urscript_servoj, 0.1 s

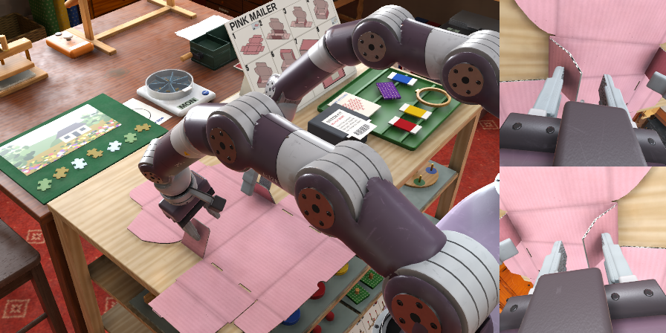R joints -2 63 14 62 33 44 -20, 573 -87 860, 1 37 -93, -4 -93 -37, 50. L joints -4 68 9 59 30 48 -20, 580 72 861, -2 -37 -93, -4 -93 37, 50. Torso joints 755. Base. Camera -49 641 1689, 51 -58 -63, -75 -66 0
servoj([-0.0368, 1.1042, 0.2478, 1.0757, 0.5677, 0.7659, -0.3480]) # right
rq_move(119) # right
servoj([-0.0665, 1.1902, 0.1520, 1.0273, 0.5198, 0.8381, -0.3421]) # left
rq_move(119) # left
set_torso([0.755])
set_base([0.000, 0.000, 0.0000])

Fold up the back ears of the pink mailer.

servoj([-0.0733, 1.1643, 0.2462, 1.0317, 0.5880, 0.7392, -0.3344]) # right
servoj([-0.1031, 1.2515, 0.1520, 0.9827, 0.5367, 0.8108, -0.3263]) # left
